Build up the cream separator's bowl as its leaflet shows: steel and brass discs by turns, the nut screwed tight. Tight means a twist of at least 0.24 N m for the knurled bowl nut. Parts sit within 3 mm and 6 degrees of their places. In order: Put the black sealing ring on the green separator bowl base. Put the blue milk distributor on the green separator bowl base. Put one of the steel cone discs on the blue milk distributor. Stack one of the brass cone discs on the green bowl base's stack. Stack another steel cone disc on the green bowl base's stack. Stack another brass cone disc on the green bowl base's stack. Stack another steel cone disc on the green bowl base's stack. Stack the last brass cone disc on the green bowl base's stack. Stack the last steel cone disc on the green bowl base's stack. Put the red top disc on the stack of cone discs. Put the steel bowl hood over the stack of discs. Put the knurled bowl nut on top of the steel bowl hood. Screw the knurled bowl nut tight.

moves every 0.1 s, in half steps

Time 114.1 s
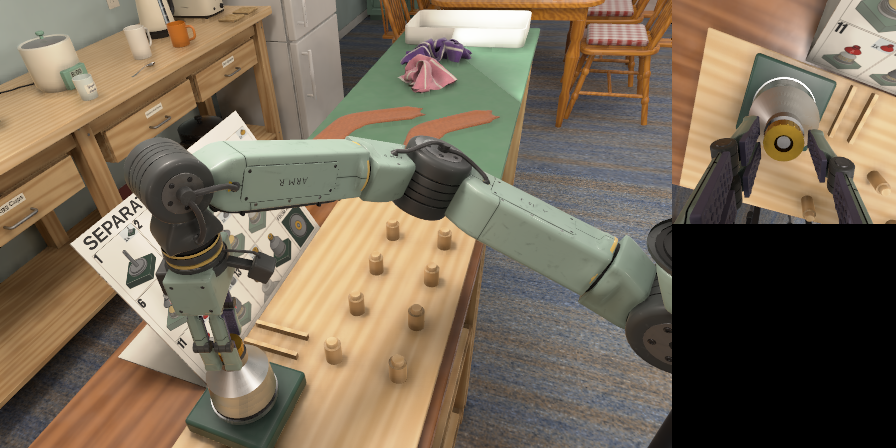C537 R458618355500600500506500600044e529591400

R500500500500500500476
hold
hold
hold
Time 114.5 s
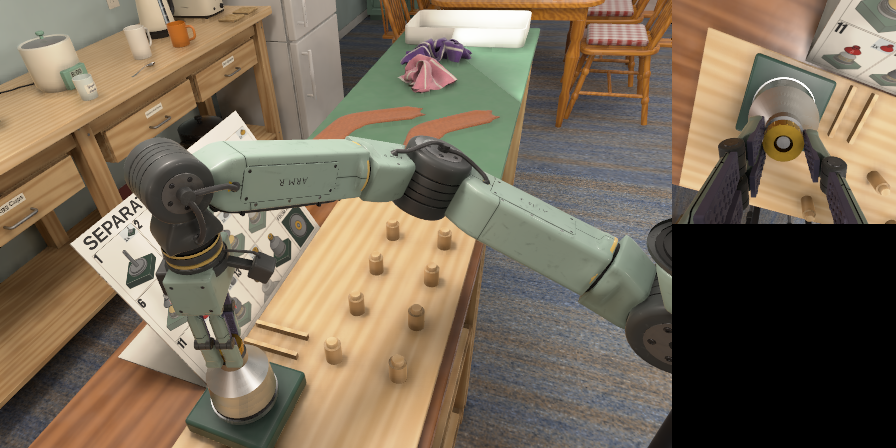C537 R458618355500600500506500600034e529591400

hold
hold
R500500500500508500500
R500500500500546500500
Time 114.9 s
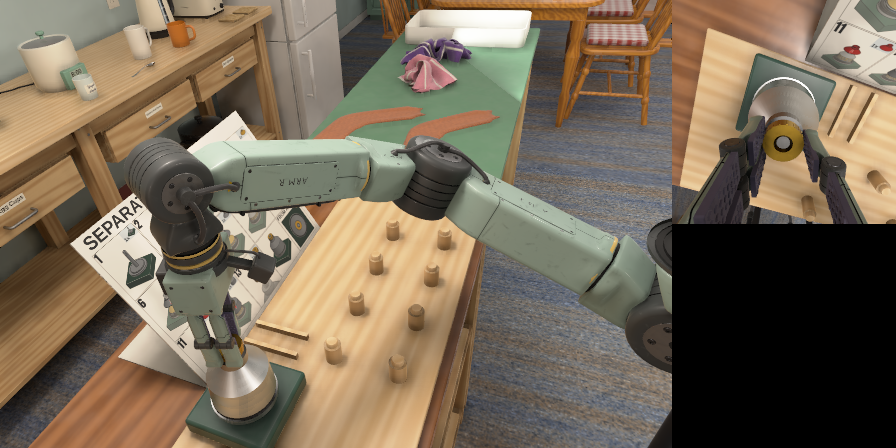C537 R458618355500600500508500600034e529591400

R502500499500588500500
R502500499500608500500
R500500500500614500500
R500500500500612500500
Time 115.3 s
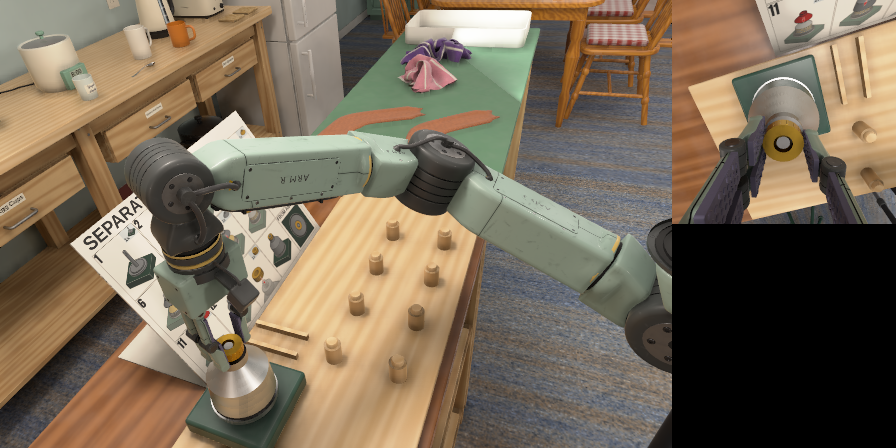C537 R458618355500600500572500570034e530588400

R500500500500612500500
R500500500500614500500
R499500498500614500500
R500500500500612500500
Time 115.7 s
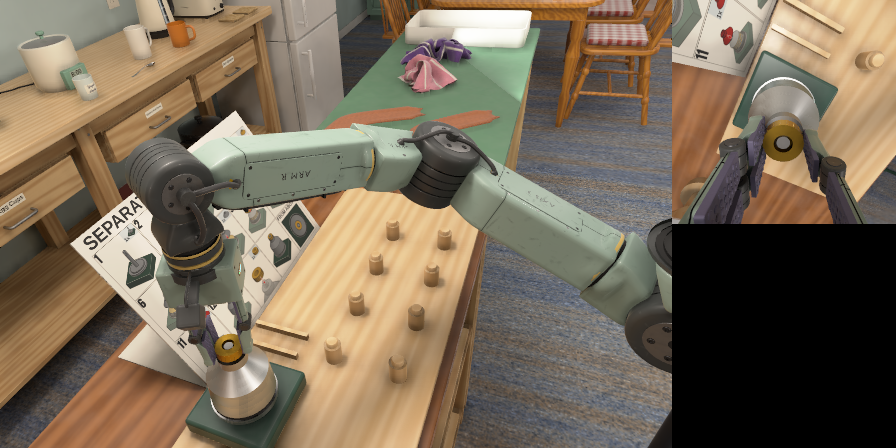C537 R458618355500600500600500495034e531585400

R500500500500612500500
R500500500500614500500
R500500500500612500500
R500500500500614500500
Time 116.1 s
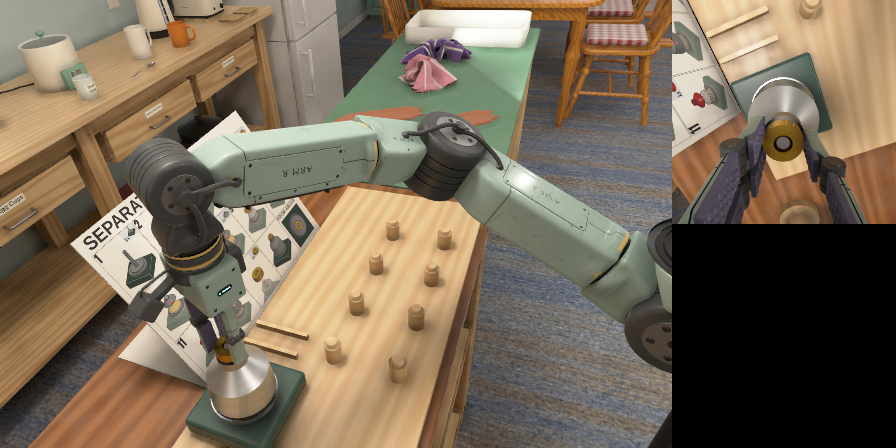C537 R458618355500600500564500423034e533582399

R500500500500612500500
R498500501500614500500
R498500501500612500500e501498497
R500500500500614500500
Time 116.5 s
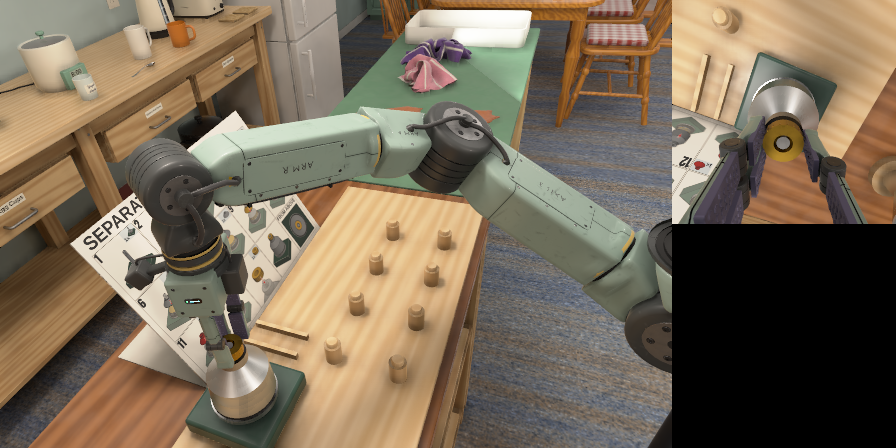C537 R458618355500600500488500401034e534579399

R500500500500612500500e501496497
R500500500500612500500e498504501
R501500502500612500500
R501500502500614500500e500500500
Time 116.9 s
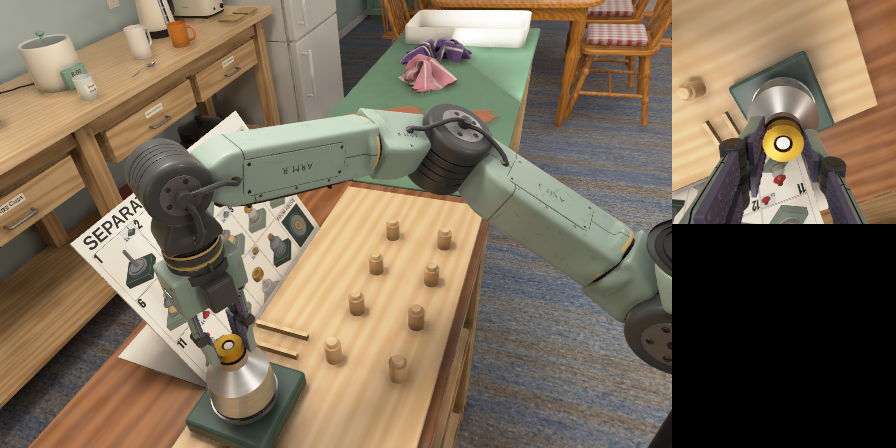C537 R458618355500600500419500441034e534579398

R501500502500614500500e496504502
R501500502500614500500
R501500502500614500500
R501500502500614500500
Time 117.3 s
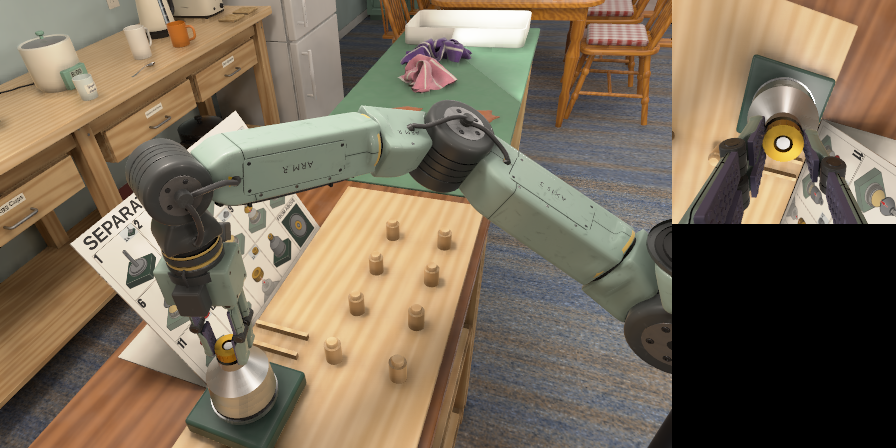C537 R458618355500600500402500521034e535578398

R501500502500604500500
R501500502500568500500
R500500500500524500500
hold
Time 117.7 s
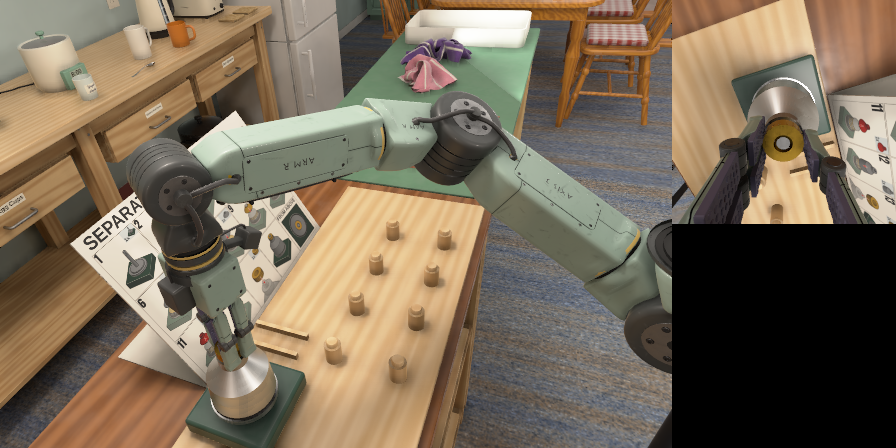C537 R458618355500600500424500565034e536575397

hold
R500500500500500500514
R500500500500500500510
hold
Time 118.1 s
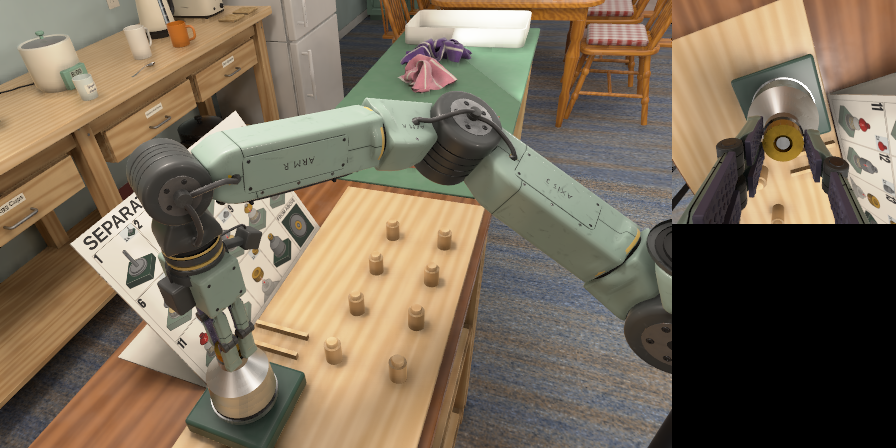C537 R458618355500600500424500565040e536575397

hold
R500500500500492500500
R500500500500454500500
R500500500500412500500
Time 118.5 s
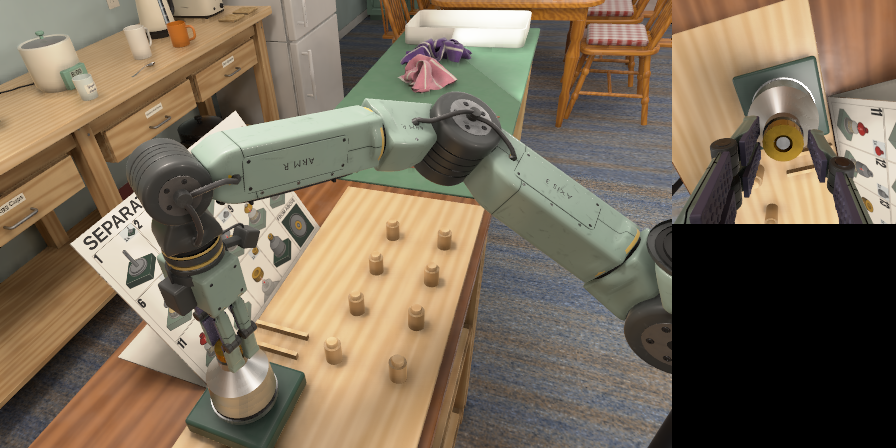C537 R458618355500600500421500561044e536575397

R500500500500390500500
R500500500500390500500
R500500500500388500500
R499500498500388500500
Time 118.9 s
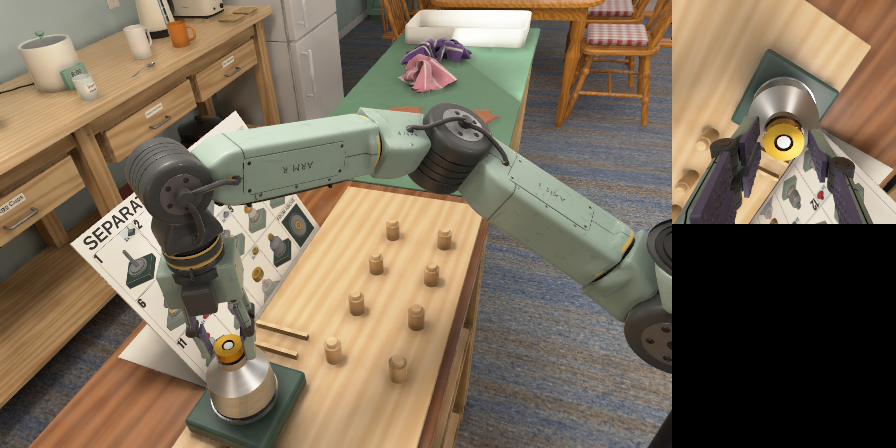C537 R458618355500600500403500477044e534580399

R499500498500388500500
R500500500500390500500
R500502500500388500500
R500502500500388500500
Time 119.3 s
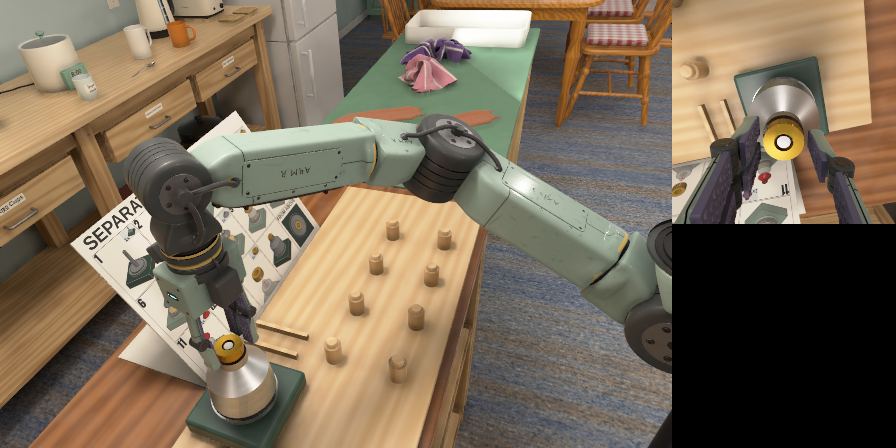C537 R458618355500600500450500413044e532583399

R502500499500386500500
R502500499500386500500
R500500500500386500500
R500500500500388500500
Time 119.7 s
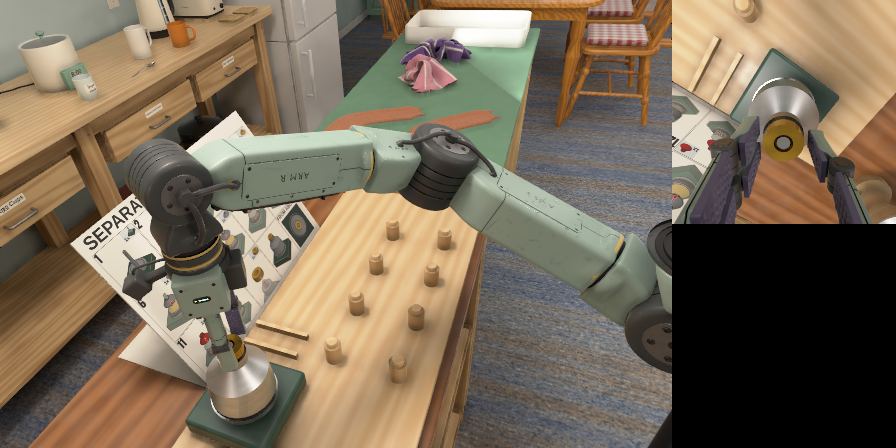C537 R458618355500600500530500405044e530587400

R500500500500386500500
R500500500500390500500
R500500500500390500500
R500500500500388500500
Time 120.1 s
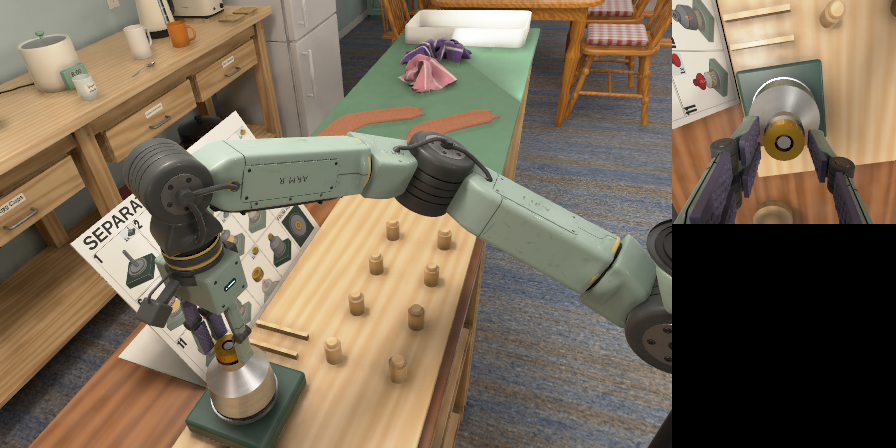C537 R458618355500600500590500457044e529589400

R500502500500386500500e503496501
R500500500500386500500
R501498502500388500500
R500500500500388500500
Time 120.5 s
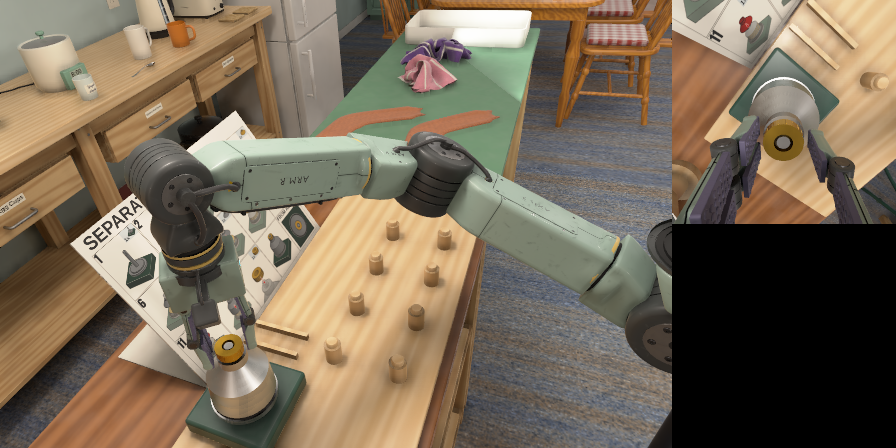C537 R458618355500600500593500537044e529590400

R500502500500386500500e503494501
R500500500500388500500
R500498500500388500500
R500500500500394500500
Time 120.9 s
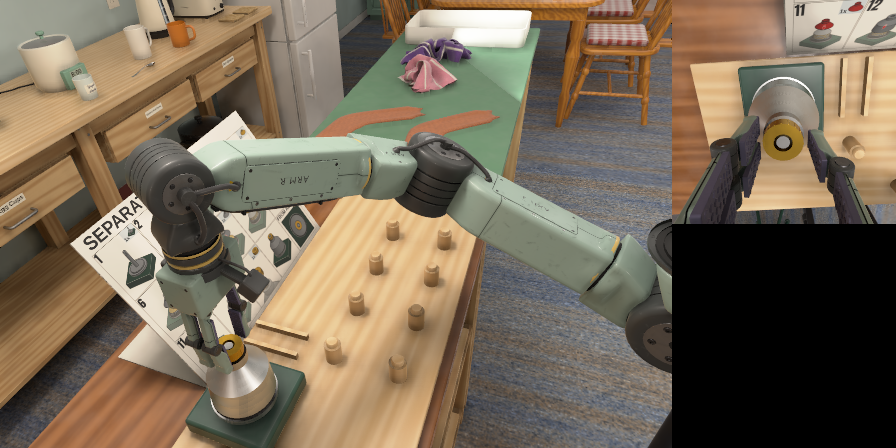C537 R458618355500600500535500594044e529590400

R498500501500434500500
R500500500500474500500
hold
hold
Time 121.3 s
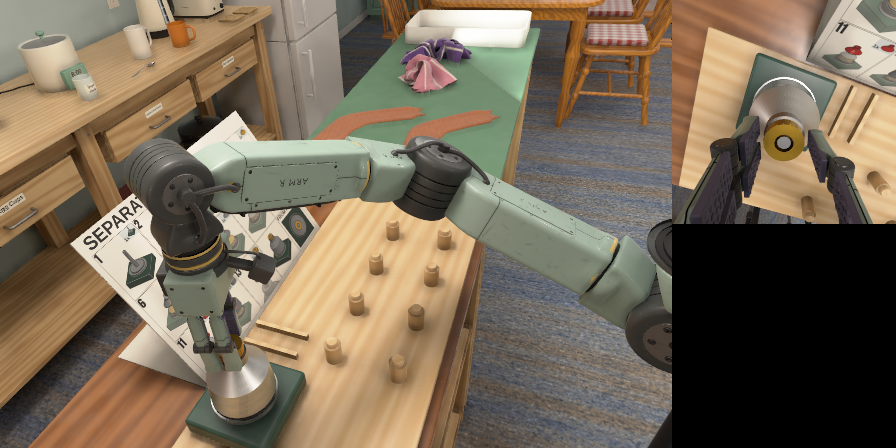C537 R458618355500600500506500600044e529591400

R500500500500500500476
hold
hold
hold
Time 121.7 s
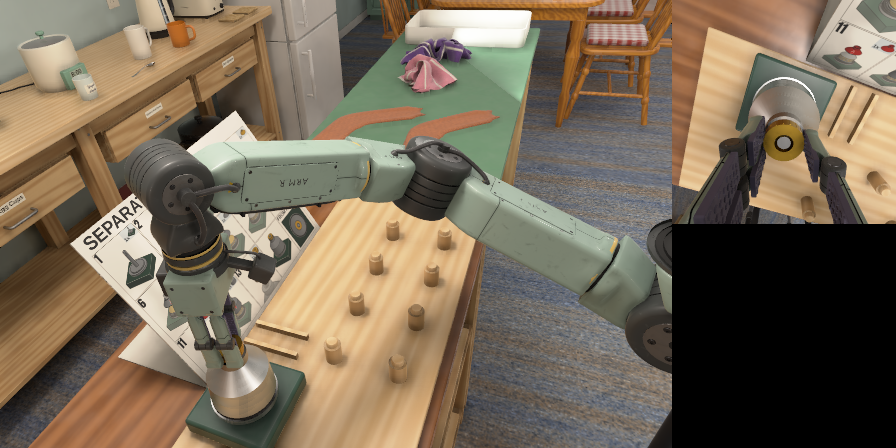C537 R458618355500600500506500600034e529591400

hold
hold
R500500500500508500500
R500500500500546500500
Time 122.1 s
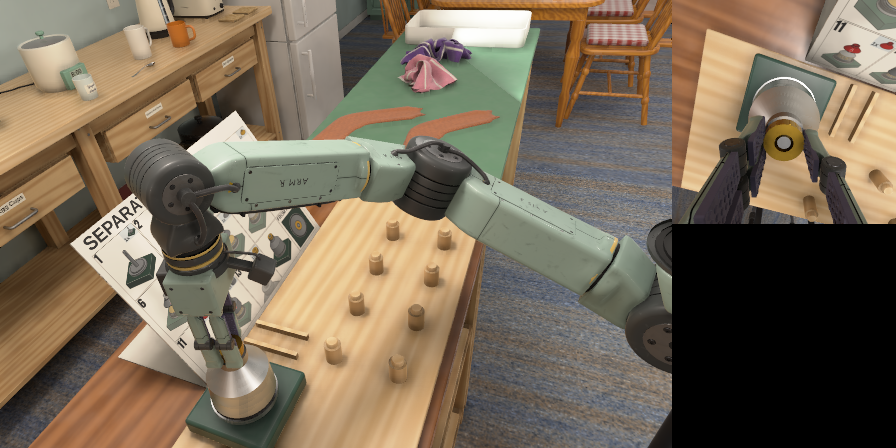C537 R458618355500600500511500599034e529591400

R500500500500588500500
R500500500500610500500
R500500500500610500500
R500500500500612500500
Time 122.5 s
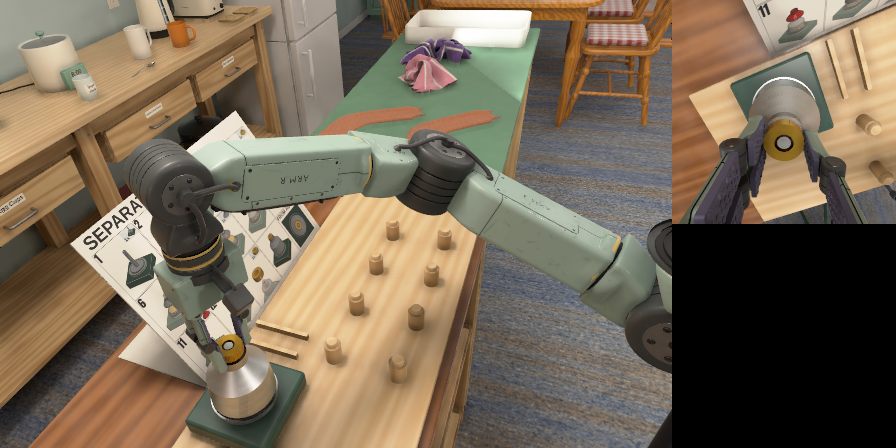C537 R458618355500600500578500563034e530589400

R500500500500614500500
R500500500500614500500
R500500500500612500500
R500500500500614500500
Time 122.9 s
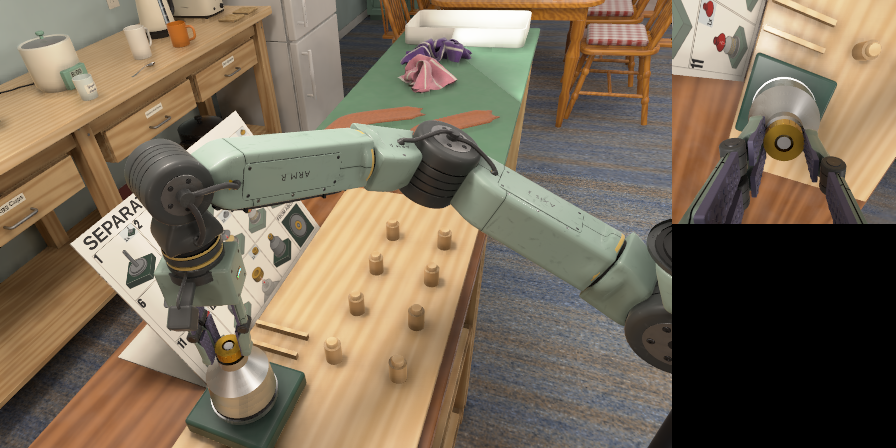C537 R458618355500600500599500486034e531586400

R500500500500612500500
R500500500500614500500
R500500500500614500500
R500500500500612500500
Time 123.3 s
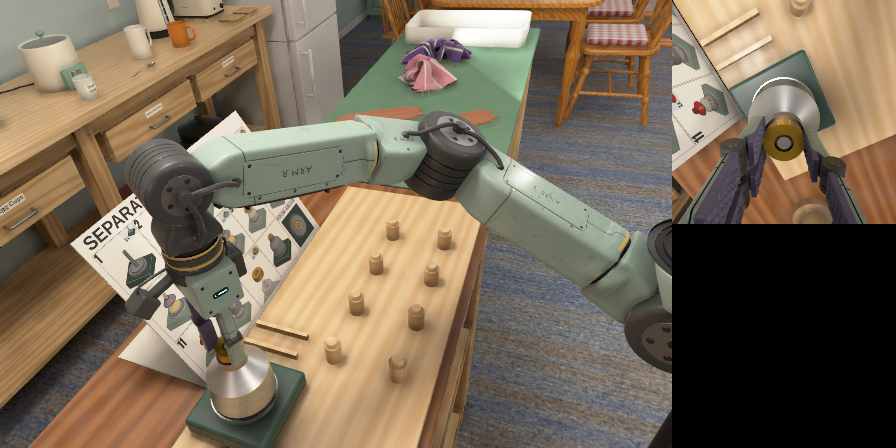C537 R458618355500600500556500417034e533582399

R500500500500612500500e512474493
R500500500500614500500e507486495
R500500500500614500500e499500498
R500500500500614500500
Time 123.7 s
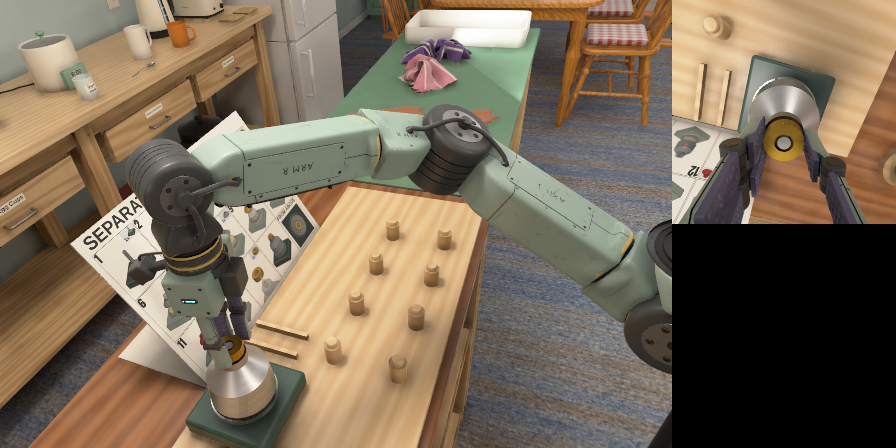C537 R458618355500600500477500403034e534579399

R500500500500610500500e498502501
R500500500500612500500
R500500500500612500500e499498498
R500500500500612500500e496504502
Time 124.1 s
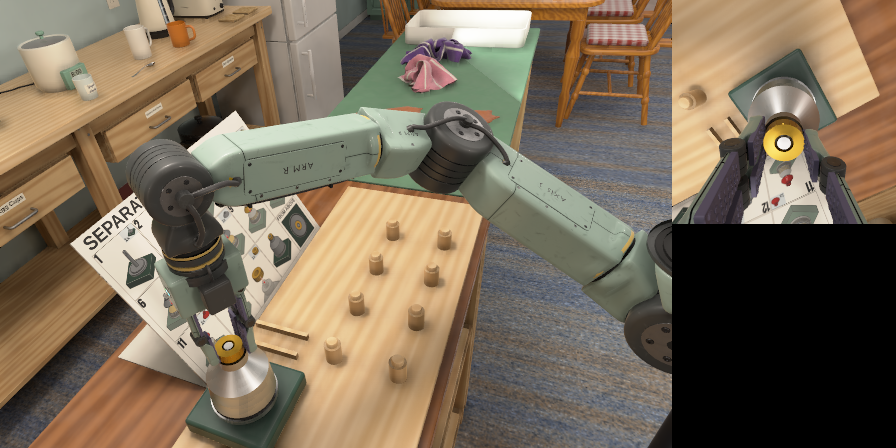C537 R458618355500600500413500450034e534579398

R500500500500614500500
R500500500500612500500e499500498
R500500500500612500500e497506499
R500500500500614500500
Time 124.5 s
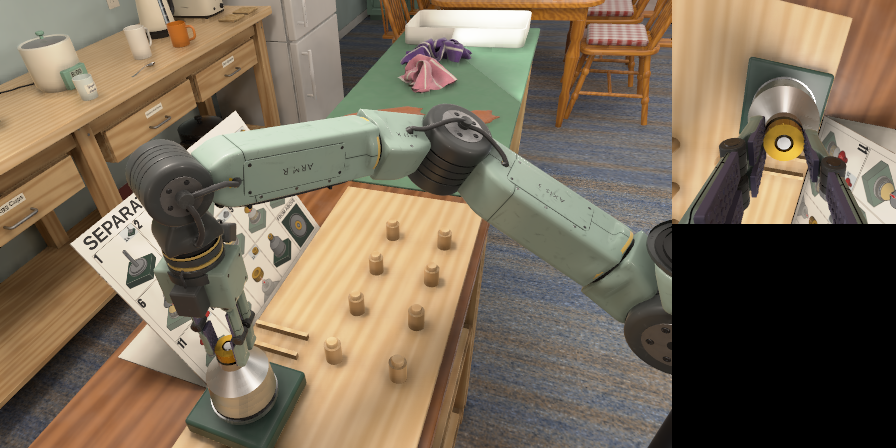C537 R458618355500600500405500530034e534580399

R500500500500606500500
R500500500500566500500
hold
R500500500500504500500
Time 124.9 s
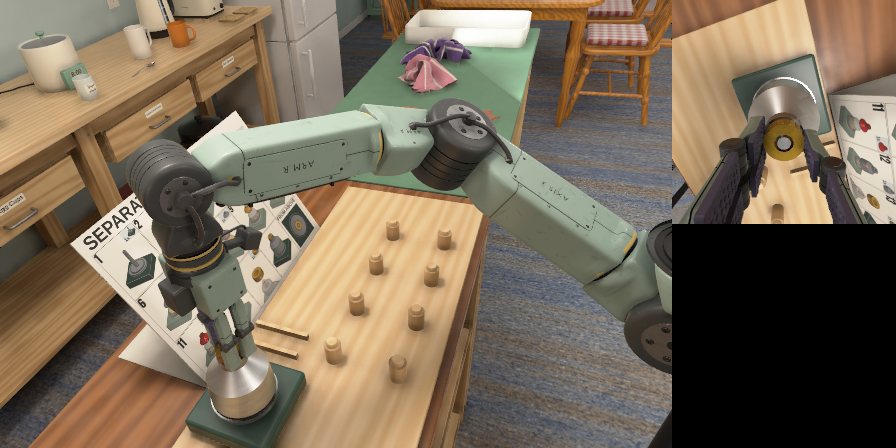C537 R458618355500600500424500565034e535577398

hold
R500500500500500500514
R500500500500500500510
hold
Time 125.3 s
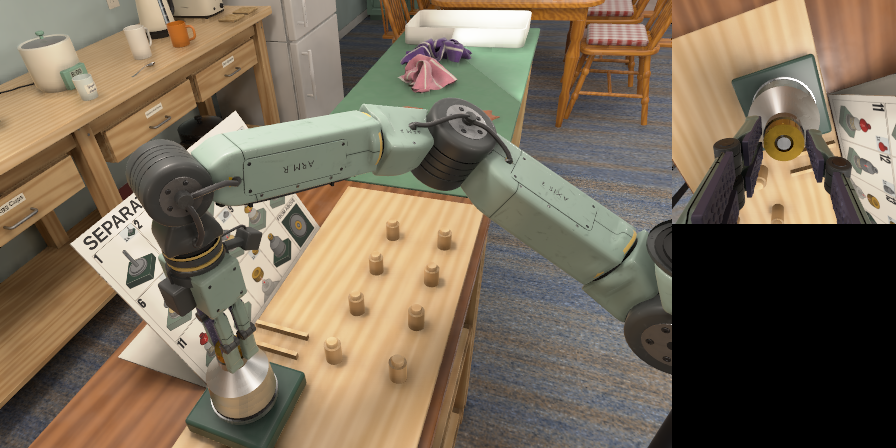C537 R458618355500600500424500565043e535577398

hold
R500500500500492500500
R500500500500454500500
R500500500500414500500
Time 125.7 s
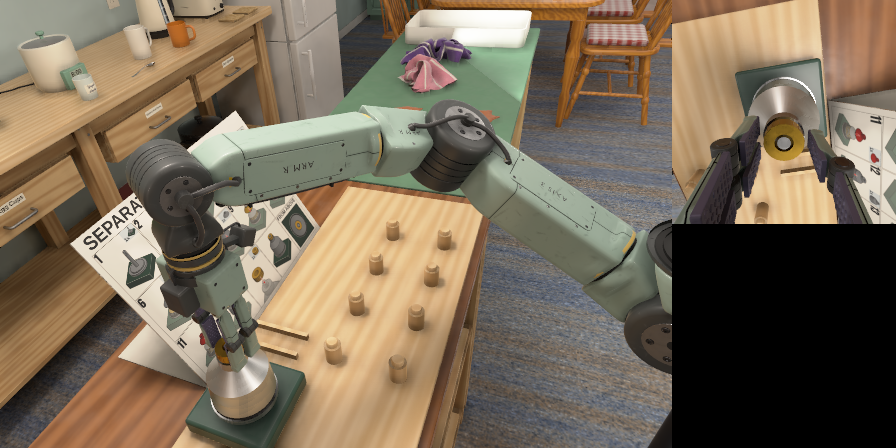C537 R458618355500600500411500547044e535578398

R500500500500394500500
R500502500500386500500
R500502500500388500500
R499500498500390500500
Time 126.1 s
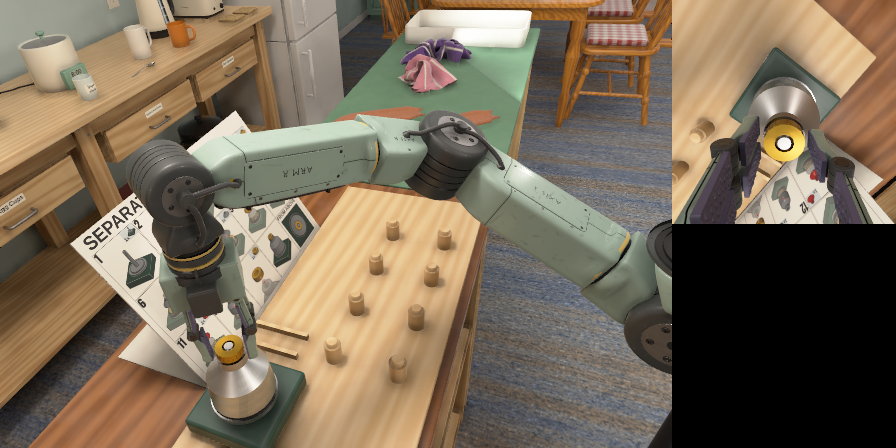C537 R458619355500600500403500476044e533582399

R499500498500388500500
R500500500500388500500
R500500500500386500500
R500500500500386500500
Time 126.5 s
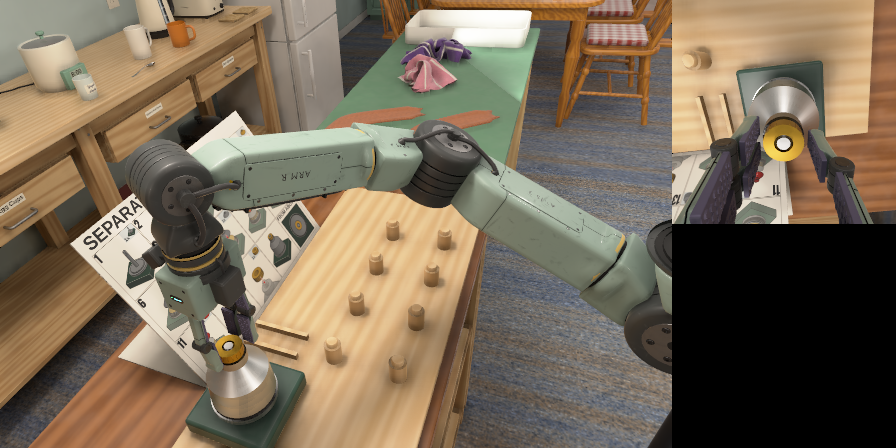C537 R458618355500600500461500408044e531585400

R500500500500386500500
R500500500500390500500
R500500500500390500500
R500502500500388500500
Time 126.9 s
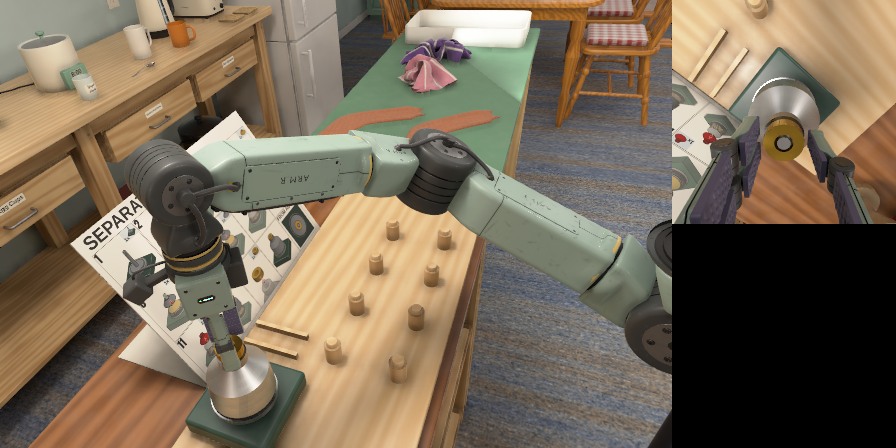C537 R458618355500600500541500409044e530588400

R500500500500386500500
R502500499500388500500
R502500499500386500500e500496500
R500500500500390500500
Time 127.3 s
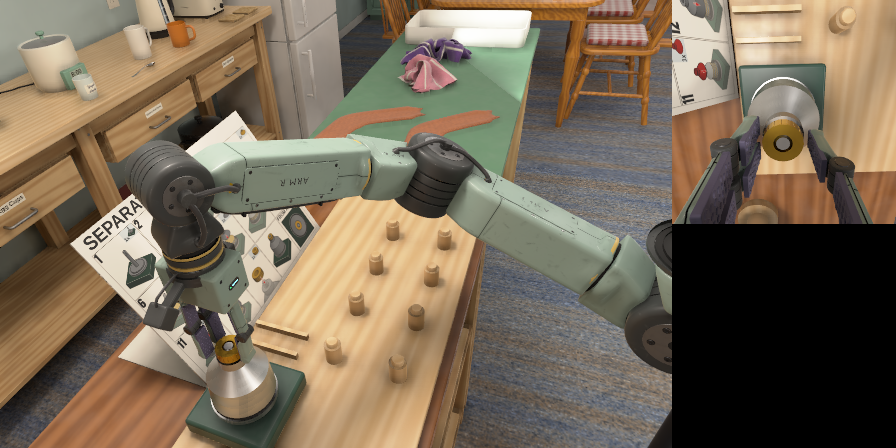C537 R458618355500600500595500468044e529590400

R500500500500388500500
R500502500500388500500
R498500501500388500500e504490498
R500500500500390500500
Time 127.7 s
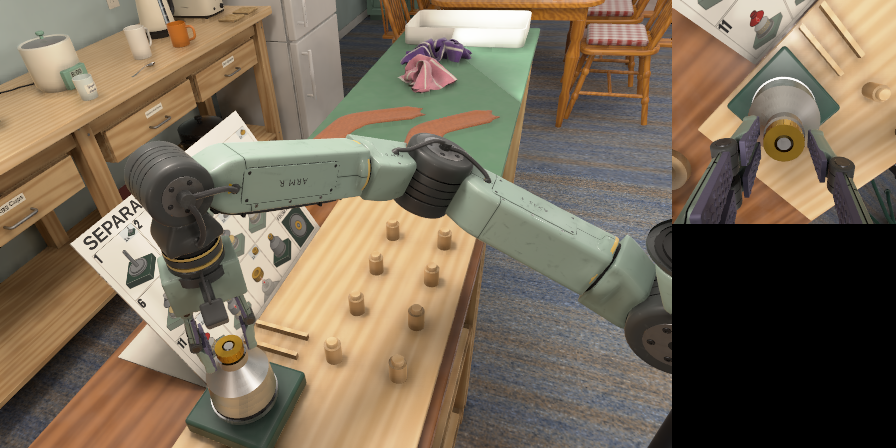C537 R458619355500600500592500539044e529590400

R501498502500390500500
R500502500500386500500
R498500501500386500500e504492500
R500500500500392500500
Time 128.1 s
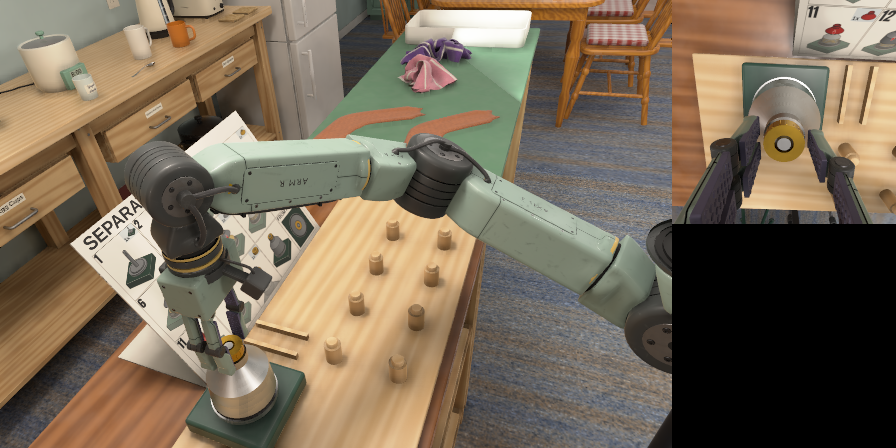C537 R458619355500600500535500594044e529590400

R501498502500432500500
hold
hold
hold
R499500498500500500476
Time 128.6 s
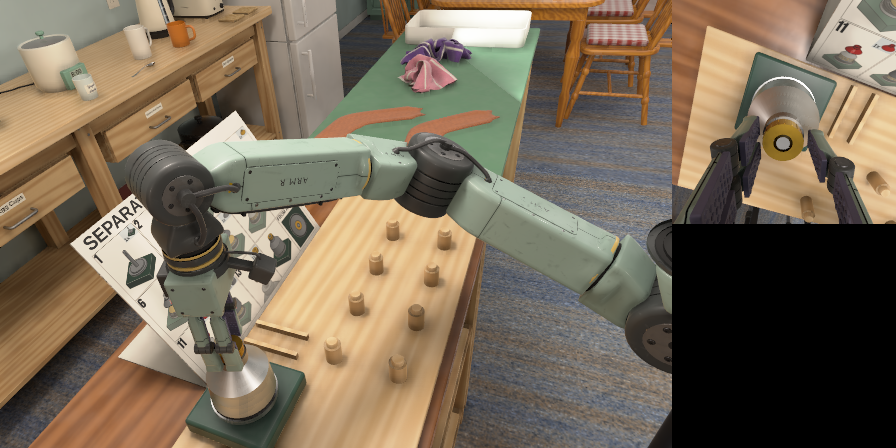C537 R458618355500600500505500600044e529590400

hold
R500500500
hold
hold
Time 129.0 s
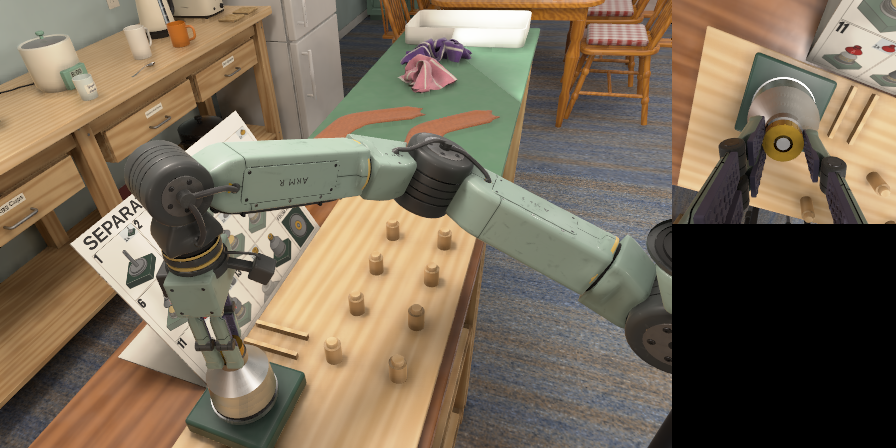C537 R458619355500600500505500600034e529590400

hold
R500500500500508500500
R500500500500546500500
R500500500500588500500
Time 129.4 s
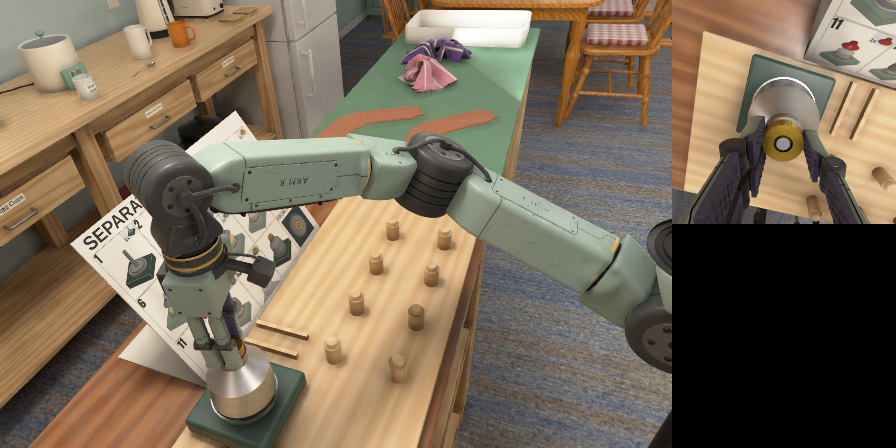C537 R458619355500600500511500599034e529589400

R500500500500608500500
R500500500500612500500
R500500500500612500500
R500500500500612500500
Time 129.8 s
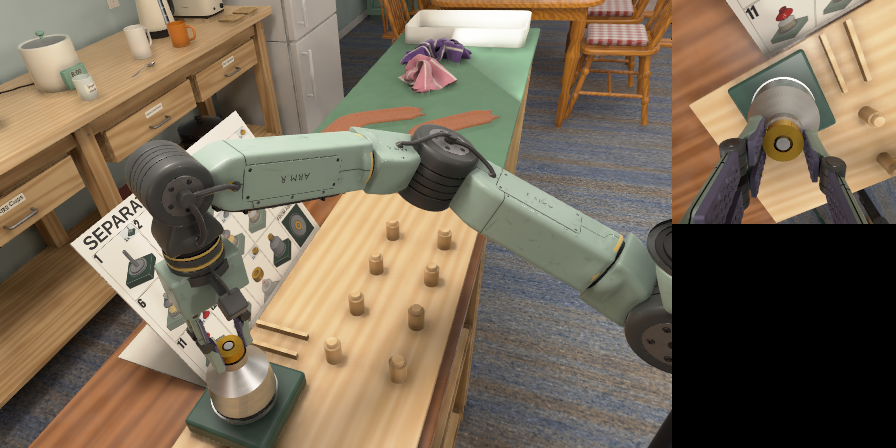C537 R458619355500600500584500555034e531587400

R500500500500614500500e513476499
R500500500502612499500
R500500500502614499500
R500500500500612500500
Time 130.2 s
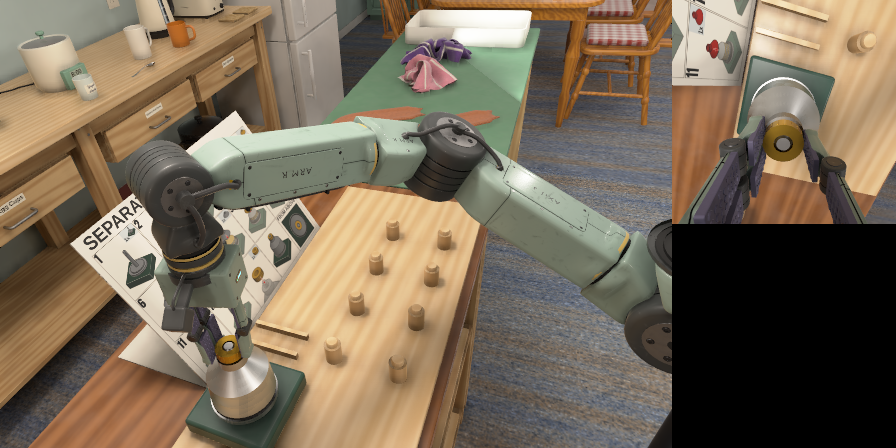C537 R458619355500600500599500486034e533582399

R500500500500614500500
R500500500500612500500
R500500500502612499500e501496497
R500500500502612499500
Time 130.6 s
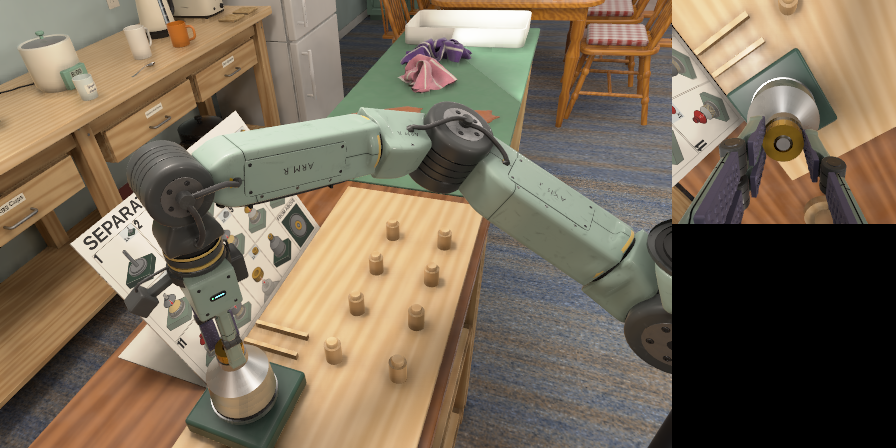C537 R458619355500600500556500417034e534579399

R500500500500614500500e499498498
R500500500500612500500e498506501
R500500500500614500500
R500500500500612500500e498500501
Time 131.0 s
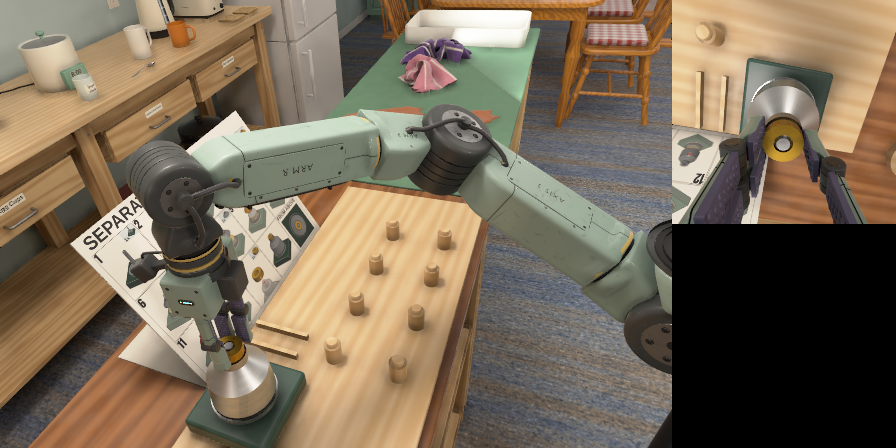C537 R458619355500600500468500405034e534579399

R500500500500614500500e496504502
R501500502500614500500
R501500502500614500500e500500500
R501500502500614500500e498502501
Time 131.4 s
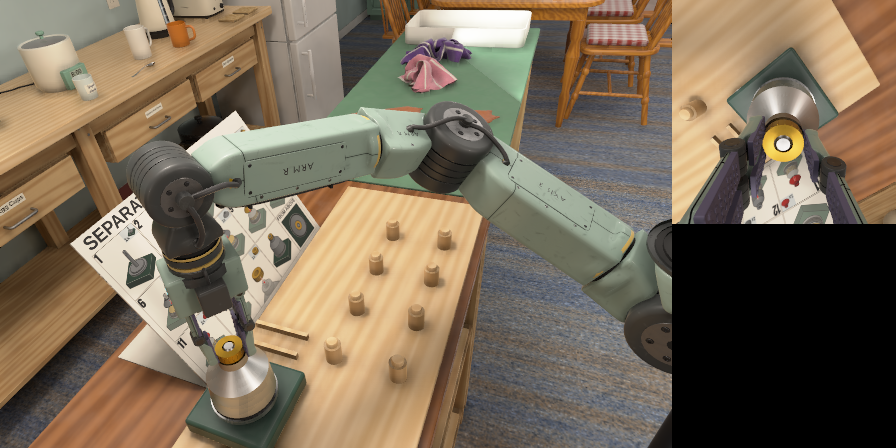C537 R458619355500600500413500451034e534579399

R500500500500612500500e499500498
R500500500500616500500e498504501
R500500500500614500500
R501500502500606500500
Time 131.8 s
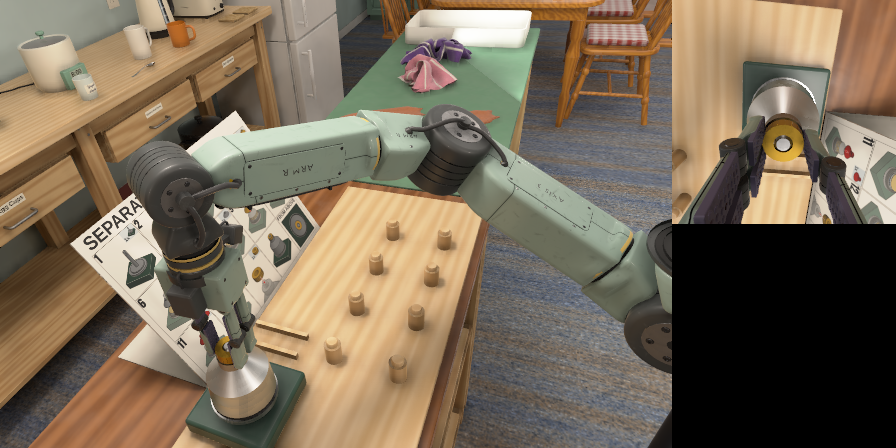C537 R458619355500600500405500530034e534579399

R500500500500566500500
R500500500500526500500
hold
hold
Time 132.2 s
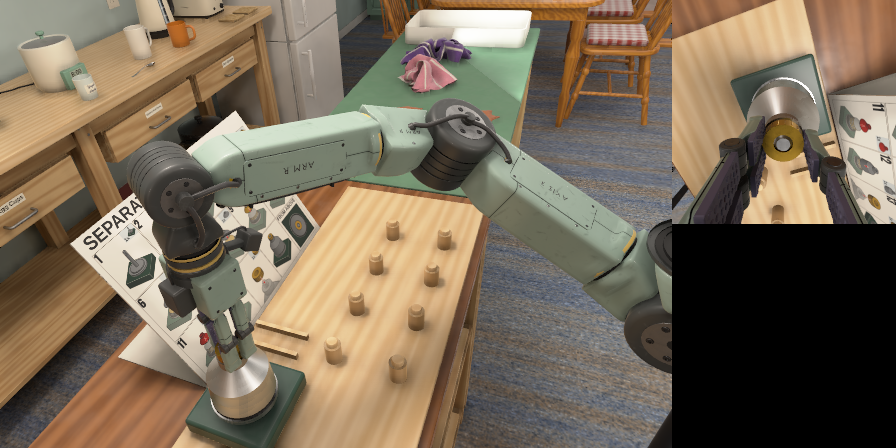C537 R458619355500600500424500565034e535578398

R500500500500500500514
R500500500500500500510
hold
hold
